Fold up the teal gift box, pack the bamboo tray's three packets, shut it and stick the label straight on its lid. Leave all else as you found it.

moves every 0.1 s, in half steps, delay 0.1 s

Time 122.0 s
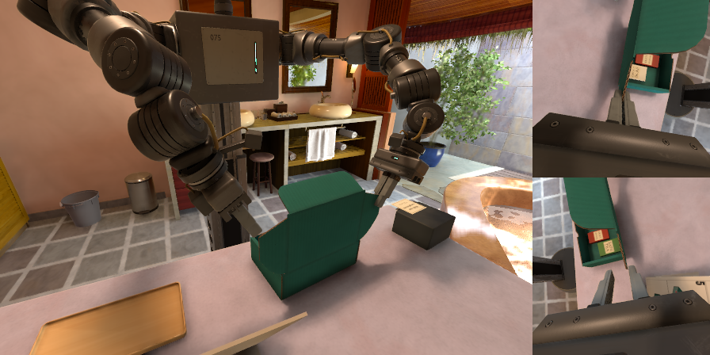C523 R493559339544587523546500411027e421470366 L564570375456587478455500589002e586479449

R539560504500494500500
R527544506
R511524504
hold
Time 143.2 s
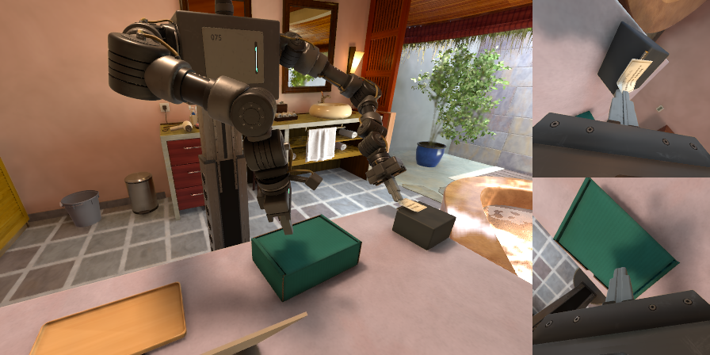C523 R511583366524597511482515403000e438493372 L603587413516561422558431458000e608516523

R477494469500542502500 L420452461512502470500e493512440
R479498467500542502500 L411470456512502474500e485522427
R483500466500542502500 L404486449510502482500e474534419
R483500468501542504500 L397498446506502489500e461544415
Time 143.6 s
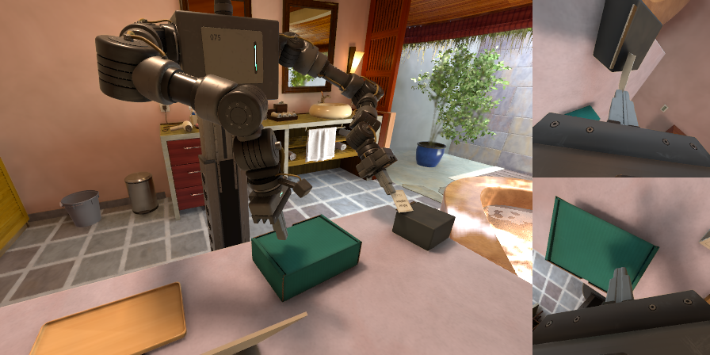C523 R507582360525597504455515412000e434494371 L588578406526563427545425452000e606519510

R482496470503542504500 L391502445505500491500e453548412
R482496470502542502500 L387502446503500492500e446546409
R479496469500542502500 L387500444505500491500e442540405
R479498467501542504500 L389502443505502493500
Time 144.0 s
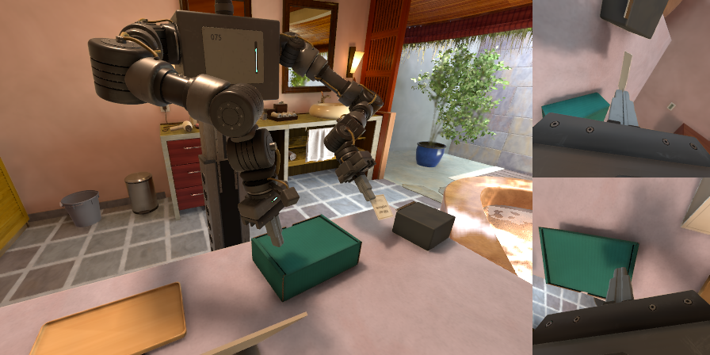C523 R504582354523597499432515428000e432495370 L567579396530563429541424449000e596528493

R481496466501542504500 L391502443505502493500
R484498470501540504500 L389504445503502493500
R487498482500526502500 L391502445503500493500
L389502445503500493500
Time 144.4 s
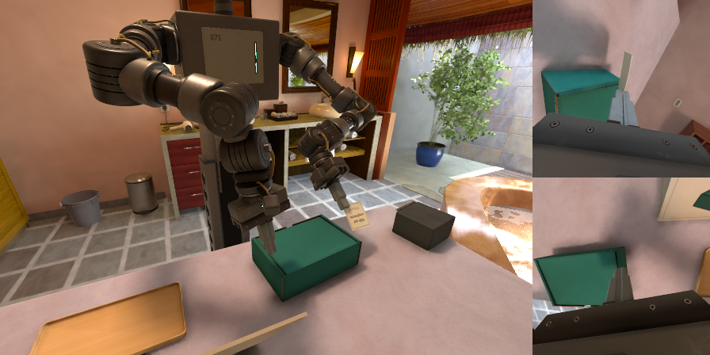C523 R500581348520598493415513449000e431495370 L546579385532564430537424447000e582532475

L387500444505500493500
L389500445505500491500
L400502452503502493500
L417502459501502494500
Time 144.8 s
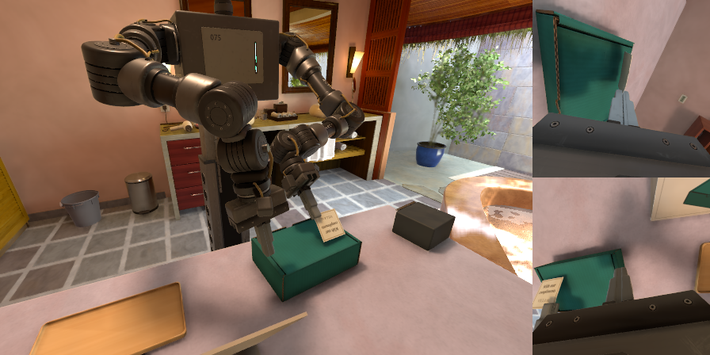C523 R500581348519598493414514451000e431495370 L525579374535564432533424444000e563534459

L439500470
L457498480502500498500
L478500489
hold
